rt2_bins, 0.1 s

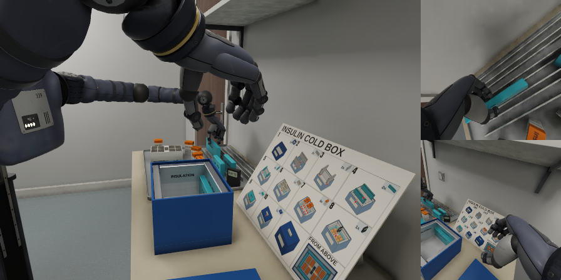R 685 -309 370, -5 47 -88, 78 57 26, 44, tips 15 17 124, 21 76 125, 4 76 125, -13 76 121, -27 79 109. L 583 532 76, -27 -11 -95, -88 -38 30, 11, tips 15 -29 124, 16 -65 125, 6 -44 74, -10 -40 66, -21 -39 59. Base. Camera 723 -671 435, -12 95 -27, 99 13 2

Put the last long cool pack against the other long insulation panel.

0 128 128 128 128 128 128 140 128 128 128 128 128 128 128 128 128 128 128 128 128 128 128 128 128 128 128 128 128 223 128 129 128 128 126 128 128 128 128 128 128 129 128 128 129 128 128 128
